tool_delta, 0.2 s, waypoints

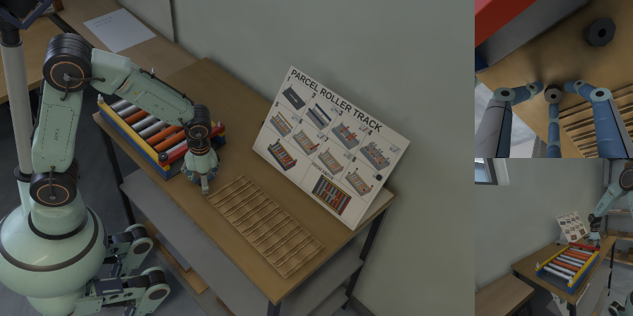R -105 1093 875, 0 100 0, 95 0 -31, 39, tips 0 -28 147, 24 14 147, -24 14 147. Base. Camera 1108, 0 75 66, 100 0 0

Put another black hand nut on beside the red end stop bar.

R500500500500500500489t500505500i495497500m505497500
